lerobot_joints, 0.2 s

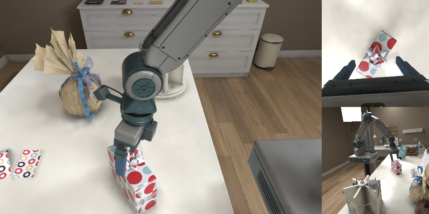R joints -69 35 15 107 -20 30 28, 154 524 920, 6 16 -99, 94 -35 0, 110. Torso joints 549. Camera -217 468 1348, 79 -3 -62, -4 -100 0
{"j1.pos": -69.2, "j2.pos": 35.4, "j3.pos": 14.5, "j4.pos": 107.0, "j5.pos": -20.1, "j6.pos": 30.2, "j7.pos": 27.8, "grip.pos": 100, "t1.pos": 549.3}

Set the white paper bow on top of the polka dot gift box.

{"j1.pos": -67.1, "j2.pos": 29.3, "j3.pos": 16.9, "j4.pos": 109.5, "j5.pos": -17.9, "j6.pos": 33.8, "j7.pos": 26.1, "grip.pos": 100, "t1.pos": 549.4}
